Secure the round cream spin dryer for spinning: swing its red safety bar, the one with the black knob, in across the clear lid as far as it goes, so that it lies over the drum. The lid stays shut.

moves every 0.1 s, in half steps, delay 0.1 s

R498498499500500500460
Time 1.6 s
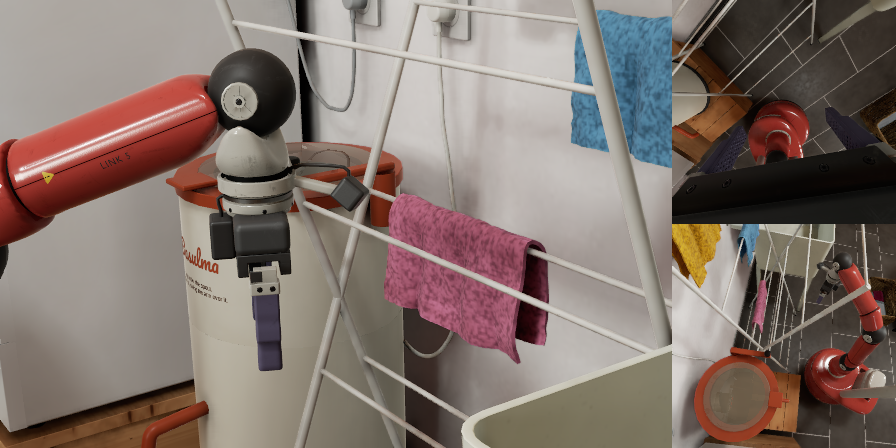C517 R481602490500600500512500401110e405582505

R498498504500500500460
R498496512499500497460
R497494530498502495460
R496488550499502490472
R492484570498504487500
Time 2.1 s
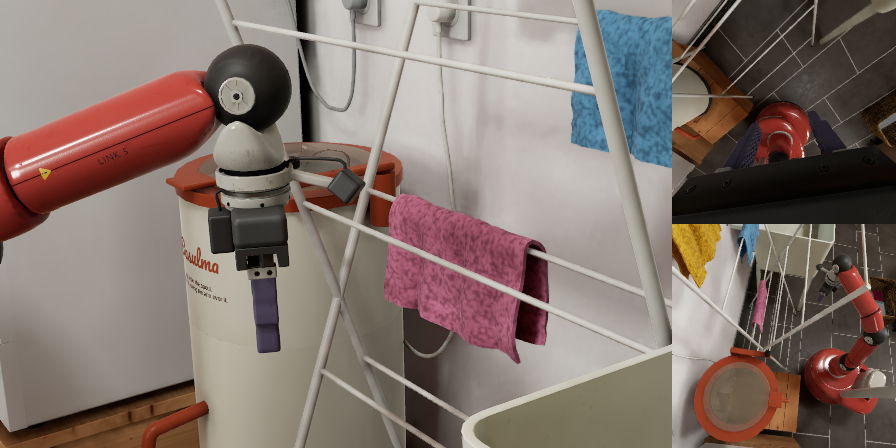C517 R480601495503600499511499401052e402582507

R488482589497504485500
R484482601496504482500
R482480606497504480500
R478480604498504478500
R477482606499504477500
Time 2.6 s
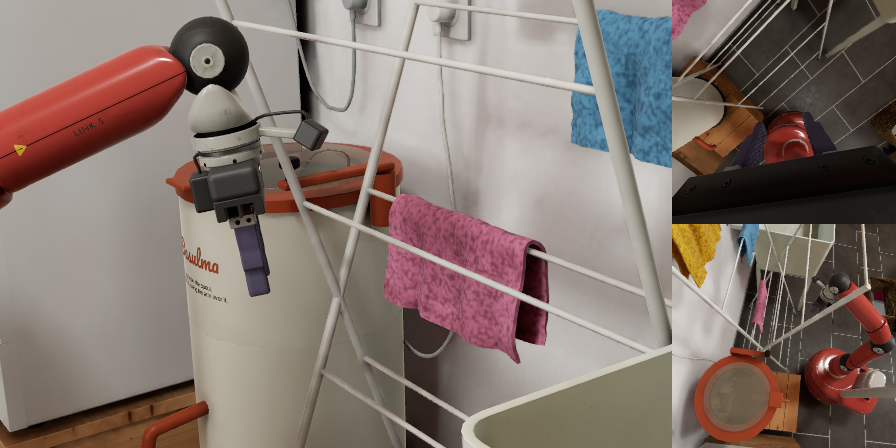C517 R477596521519598495506494400052e390580511

R474484607501504478500
R473484606501504478500
R475484602500502475500
R475484605501502473500
R474484607502502471500
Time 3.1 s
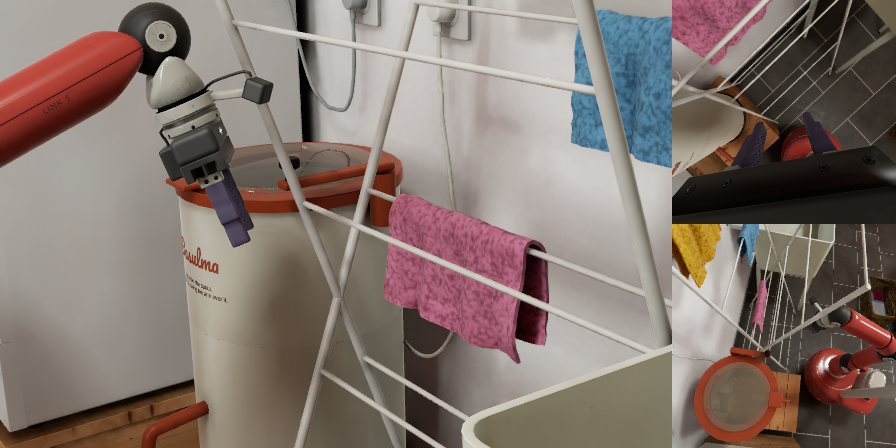C517 R470593548540592494502492400052e381580513

R477484606502502471500
R479484607503500470500
R483484607504500468500
R485484608505498466500
R490482608506498464500
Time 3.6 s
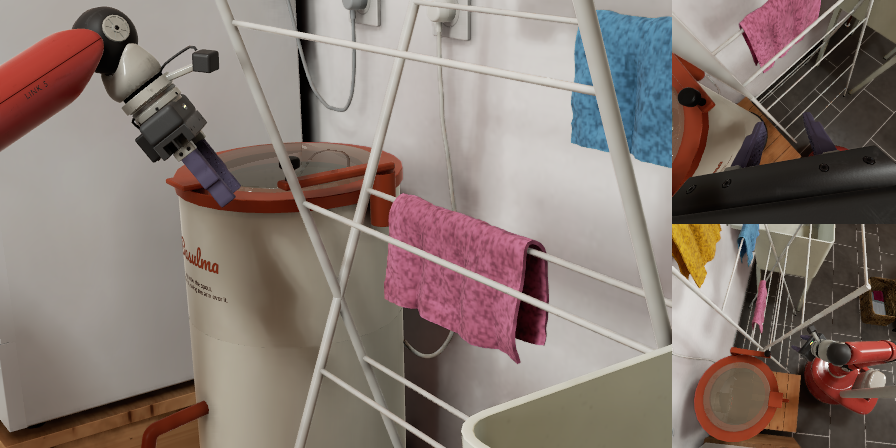C517 R465589576563577495499494400052e382580515

R496482600506498464500
R501482591507496465500
R508484575507496470500
R509486555504496475500
R510490537502496483500
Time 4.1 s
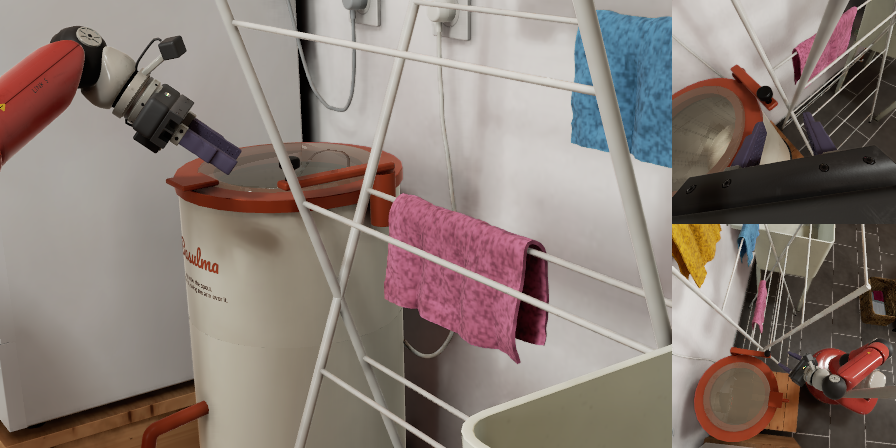C517 R465585598582557500501499400052e392581520

R506492523501498489500
R503496511
R501498503501500498500
hold
hold
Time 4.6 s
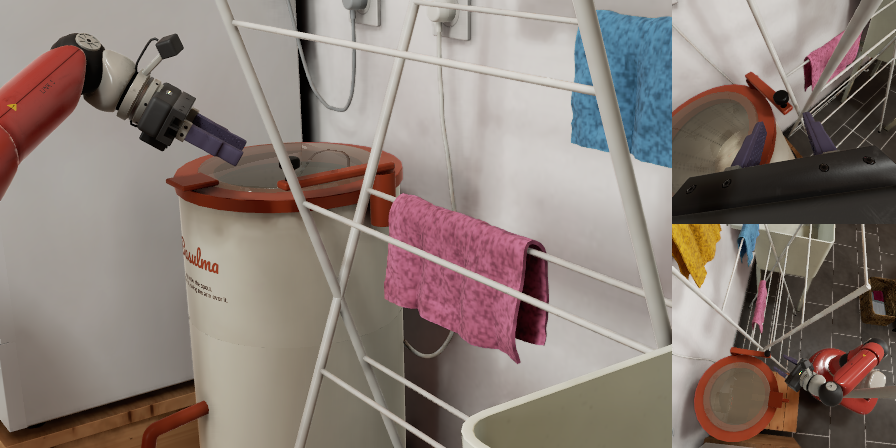C517 R466584602585553501502500400052e395582522

hold
hold
hold
R498498495
hold
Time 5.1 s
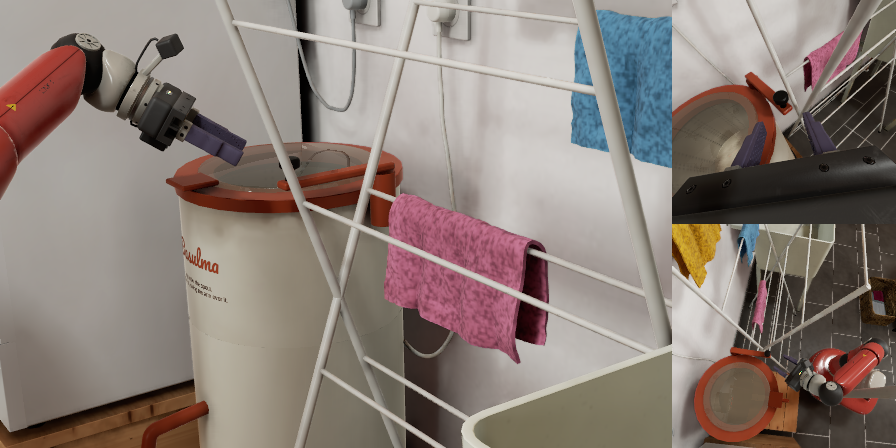C517 R466584602585553501502500400052e394581521

hold
hold
R514504499
R531510501
R556518501
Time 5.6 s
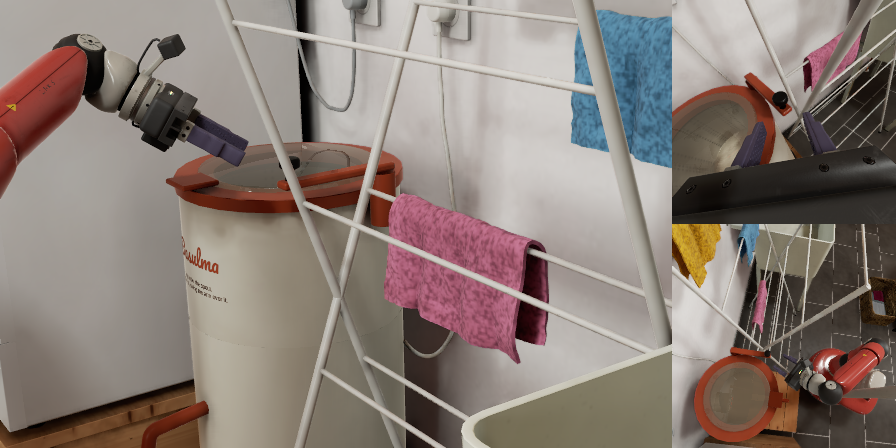C517 R469585602585553501502500400052e395582522

R572522502
R572522502
R558518502
R539508499
R524502497
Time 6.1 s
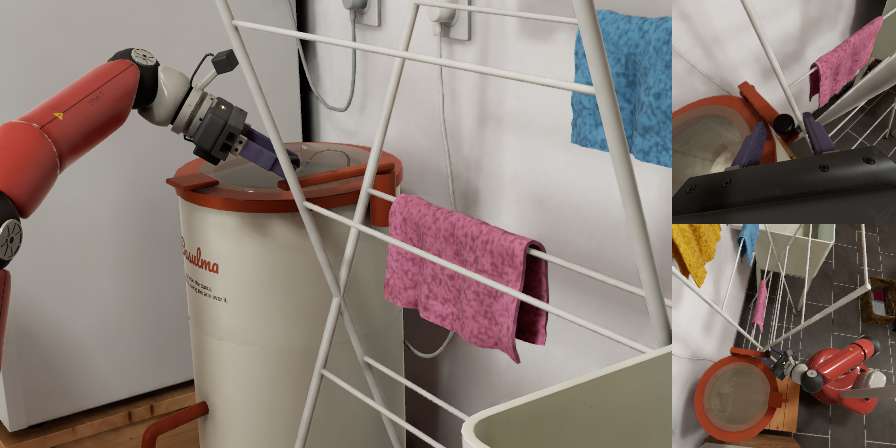C517 R485590603585553501501500400052e404583524

R508500498
R501500498
hold
R498498499500500500475
hold
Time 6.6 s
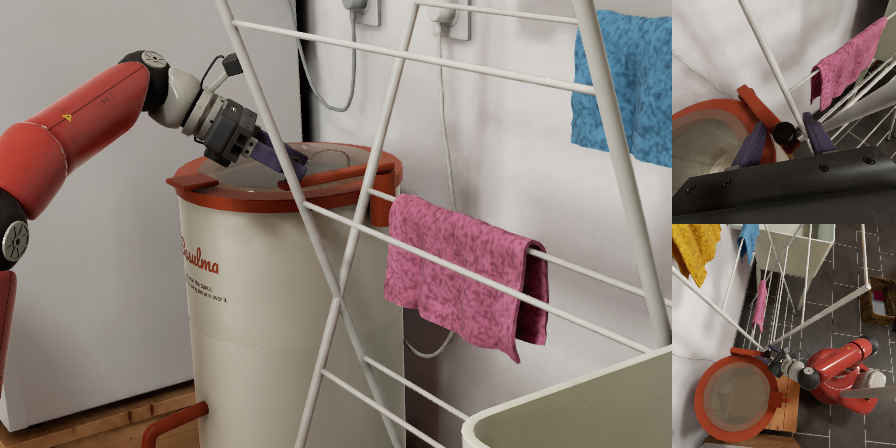C517 R486590603585553501501500400047e404583524

hold
R497498496
R499498497501498498497
hold
R496498498
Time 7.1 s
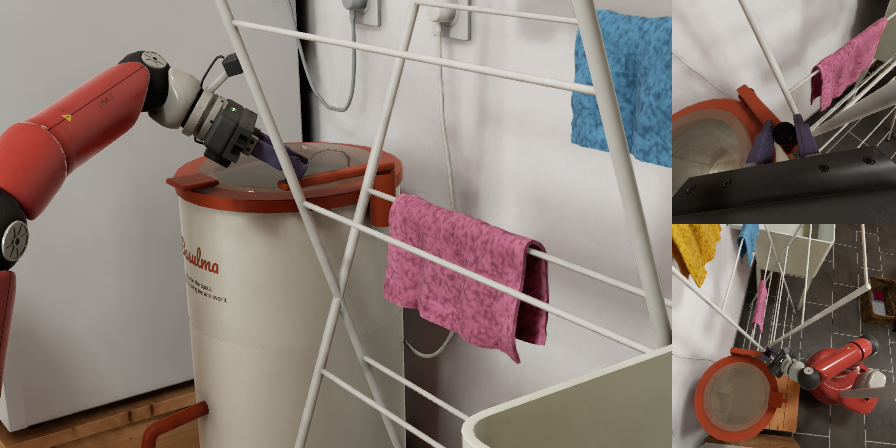C517 R486590602585553501502500400027e404583524

R494498503500500500496
R490498510500498500509
R480498524500496500500
R473498538500492500500
R469498554502490501500e523510524
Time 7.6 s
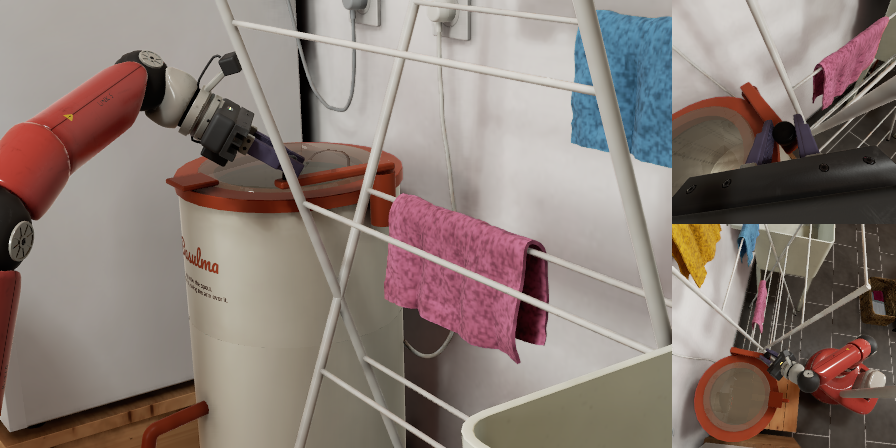C517 R484590606585553502503499400028e406584526

R468498567502486501500e530514532
R473498576500482500500e531518539
R479498582501480498500
R488498582503480499500
R496498584502478501500
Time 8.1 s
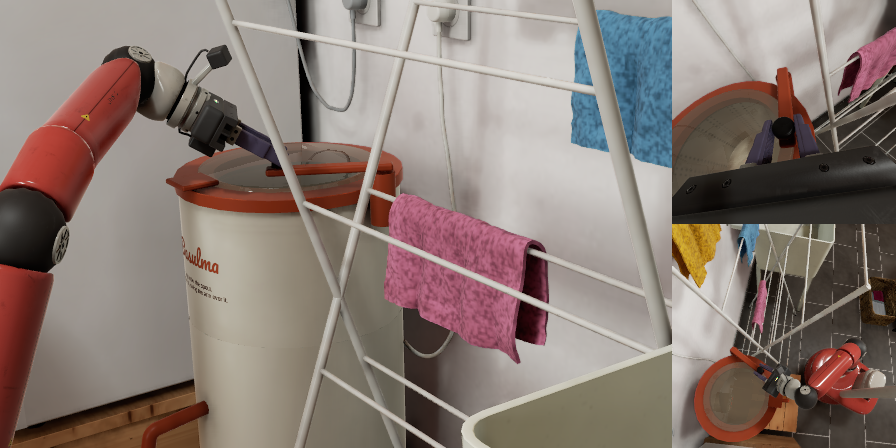C517 R479590625584553512514500401028e413589537

R507498579500476500500
R515498574500476500500
R520498561501480498500
R519498553503482499500
R517498541502484501500
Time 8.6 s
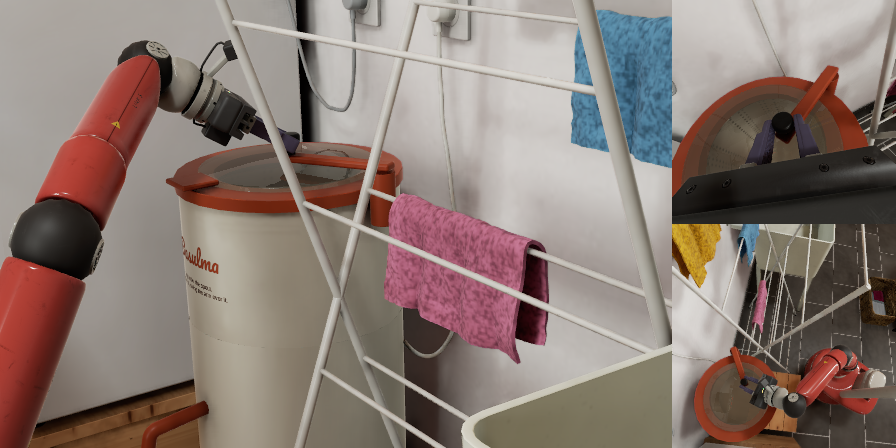C517 R482590641581553524529499404028e418596549

R514498533502486501500
R508498523500488500500
R504498518
R505498516
hold
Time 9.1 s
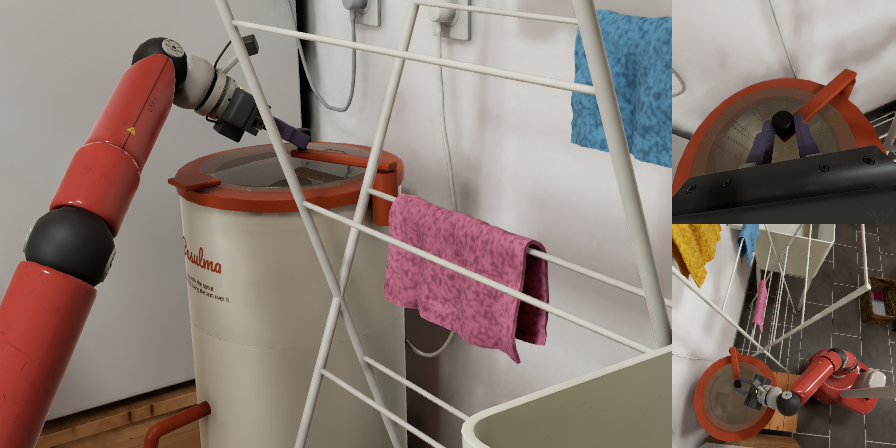C517 R485590644580554527533499406028e420599553

hold
R490498515
R489498512503494499500
R490498510
hold
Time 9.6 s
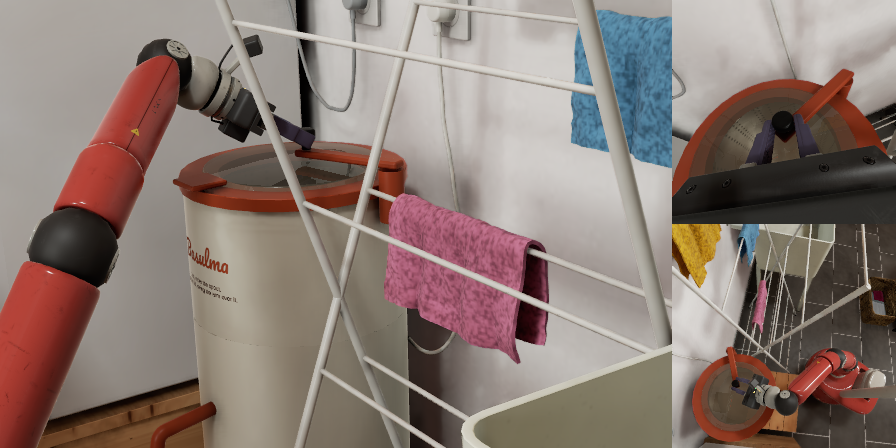C517 R486590645580553528534499406028e420599553

hold
hold
hold
hold
hold
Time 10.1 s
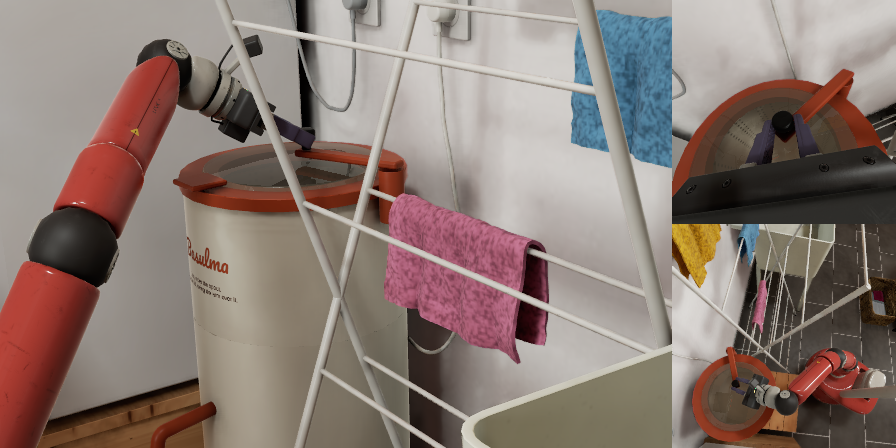C517 R486590645580553529534499406028e420599553

R491498513
R491498516
R492498519
R493498517
R492498514
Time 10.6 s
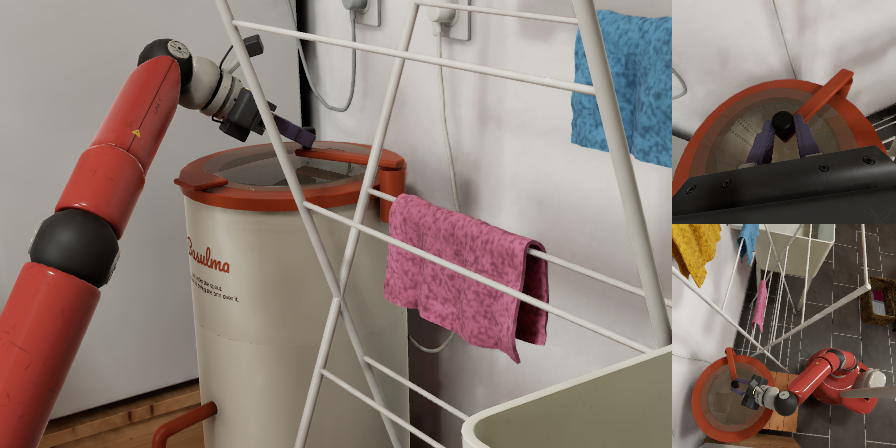C517 R486590647580553529534499406028e420600555

hold
hold
hold
hold
hold
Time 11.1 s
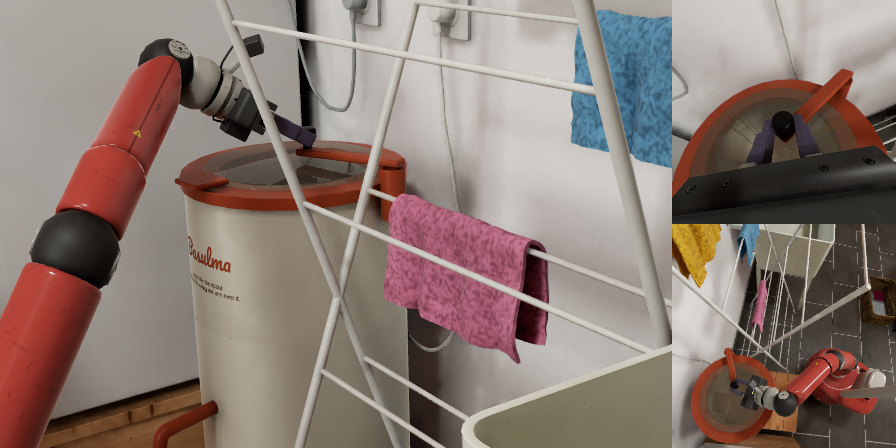C517 R486590647580553529535499406028e420600556

hold
hold
hold
hold
hold
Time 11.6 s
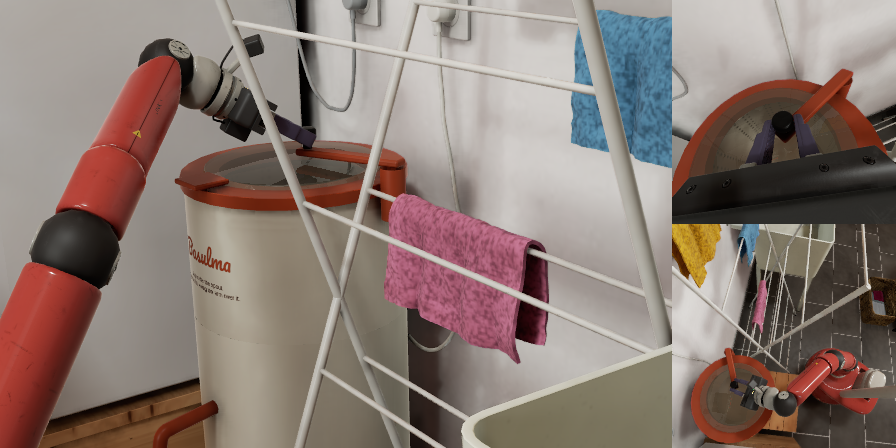C517 R486590647580553529535499406028e420600556

R492498507502496501528
R495498502
R498496492
R498490478
R490488476
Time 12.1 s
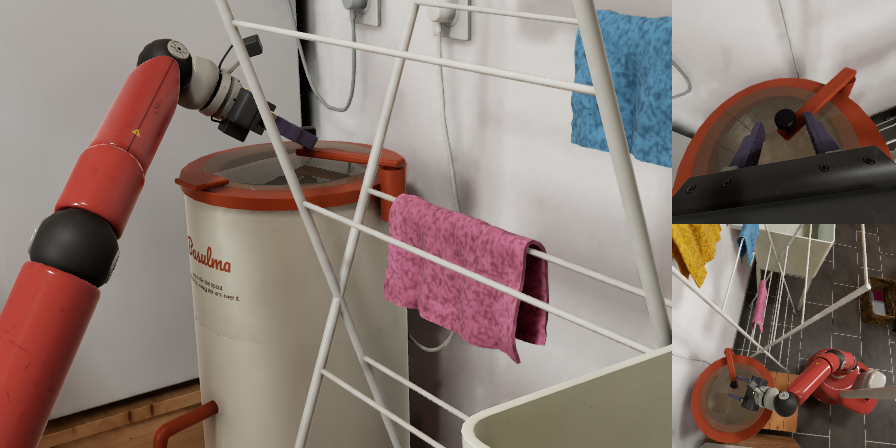C517 R486590647579553531536500407056e420599553

R473482474500496500500
R457474470500494500500e489474458
R441468462500490500500e479466441
R432466454500484500500e467458426
R434468446500482500500e459458416
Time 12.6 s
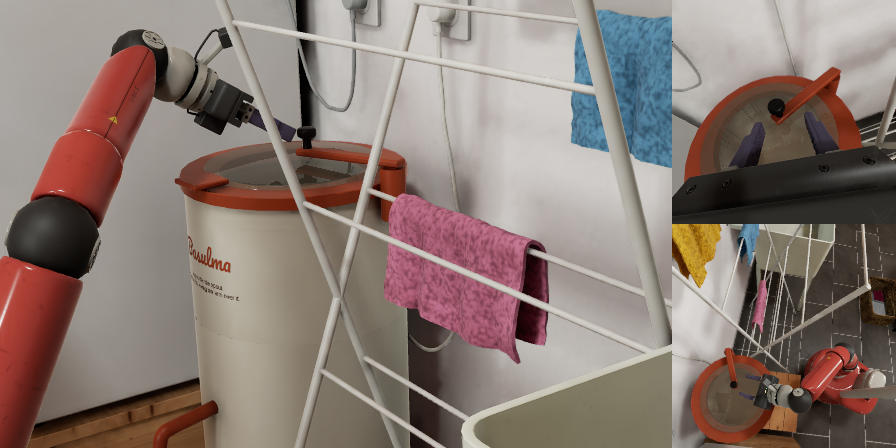C517 R475584638577553536543500410056e416590539

R444474447500484500500
R464484462500488500500
R477490476500492500500
R489496487499496502500
hold
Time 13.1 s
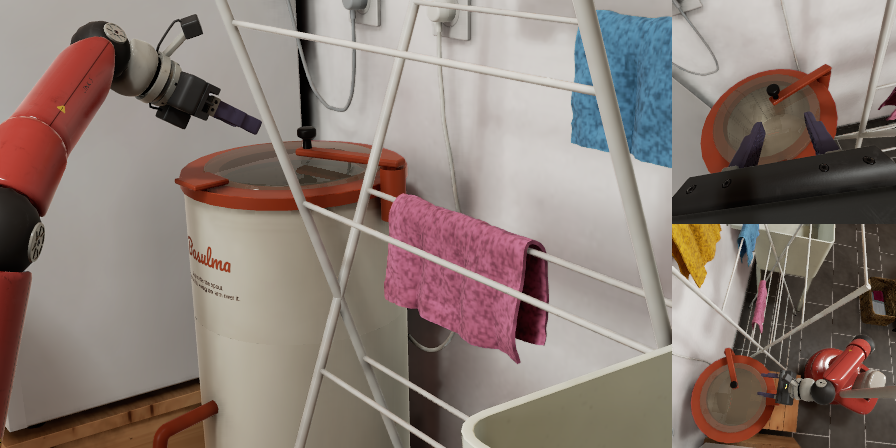C517 R466580630573553543551500414056e407584526

hold
hold
hold
hold
hold
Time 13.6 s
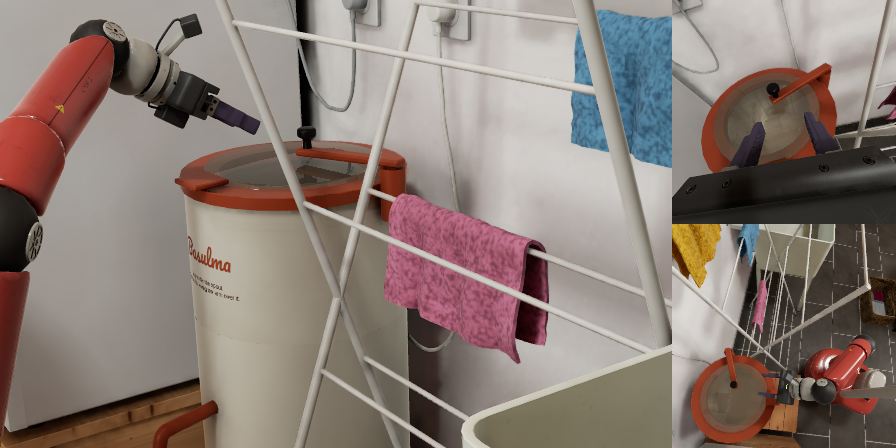C517 R466580630573553543551500414056e407584526

hold
hold
hold
hold
hold
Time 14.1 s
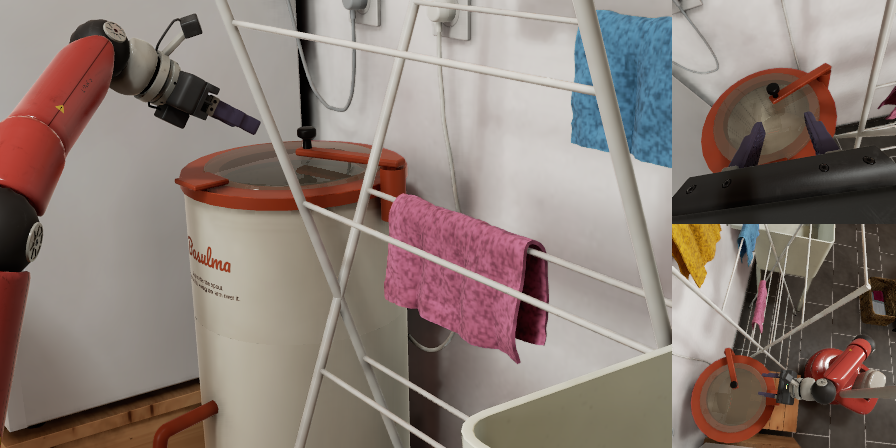C517 R466580630573553543551500414056e407584526

hold
hold
hold
hold
hold
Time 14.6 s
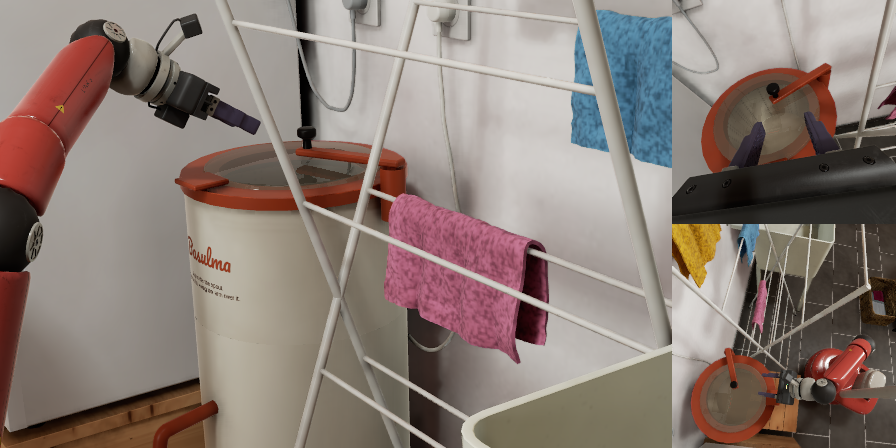C517 R466580630573553543551500414056e407584526

hold
hold
hold
hold
hold
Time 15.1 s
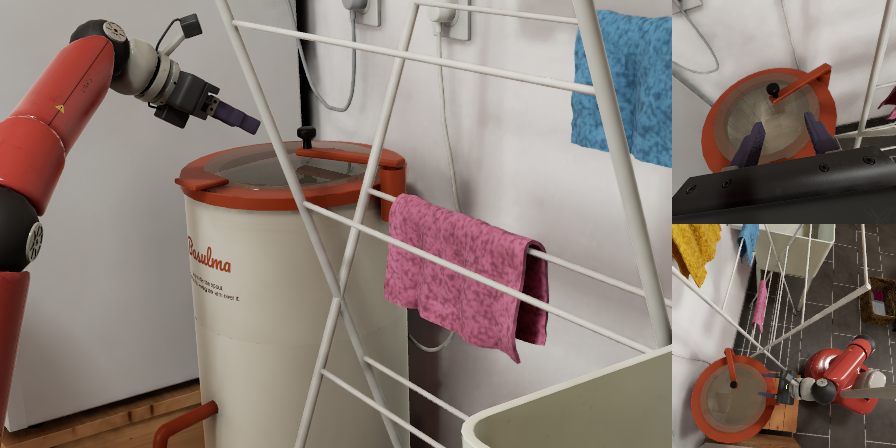C517 R466580630573553543551500414056e407584526

hold
hold
hold
hold
hold
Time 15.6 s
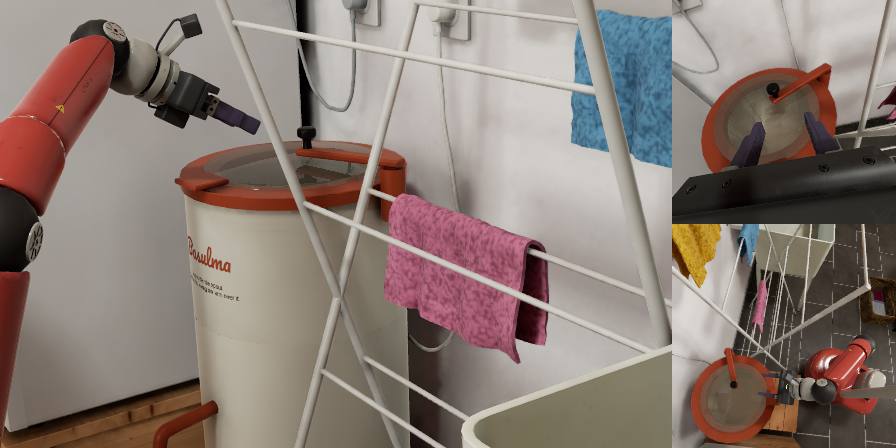C517 R466580630573553543551500414056e407584526

hold
hold
hold
hold
hold
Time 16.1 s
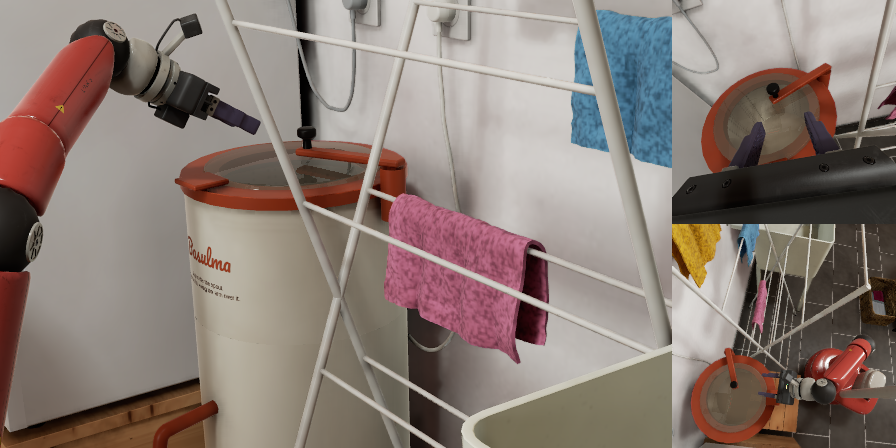C517 R466580630573553543551500414056e407584526

hold
hold
hold
hold
hold
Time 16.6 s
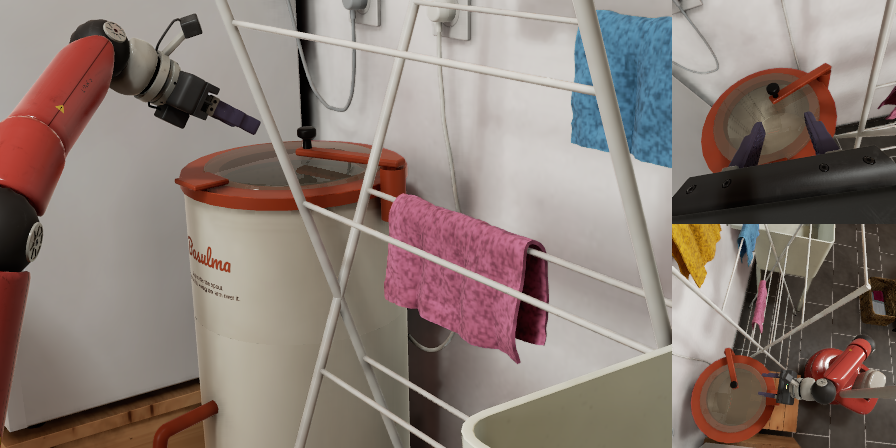C517 R466580630573553543551500414056e407584526

hold
hold
hold
hold
hold
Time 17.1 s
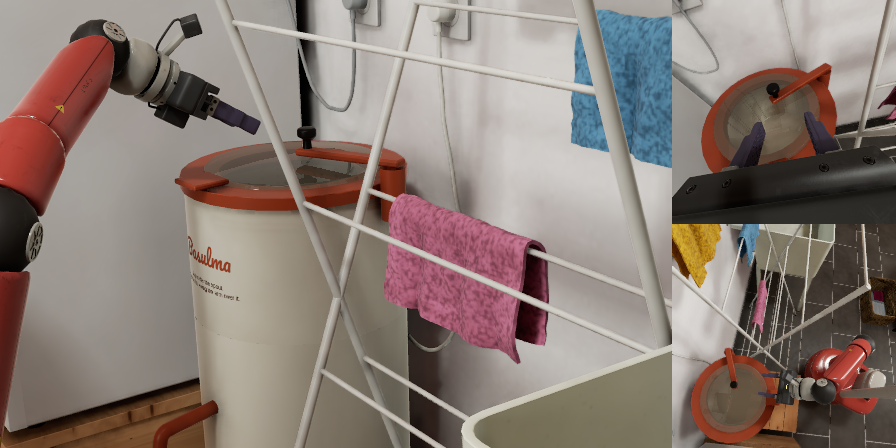C517 R466580630573553543551500414056e407584526

done
